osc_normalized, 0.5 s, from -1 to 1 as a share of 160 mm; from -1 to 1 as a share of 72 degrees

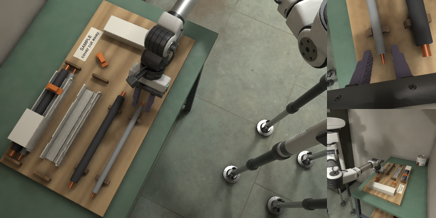R 548 344 42, -10 54 -83, 98 20 0, 32. Base. Camera 314 538 961, 18 -23 -96, -79 -62 0

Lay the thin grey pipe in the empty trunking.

[-0.001, 0.002, -0.003, 0.000, 0.000, 0.000, 1.00, 0.000, 0.000, 0.000]
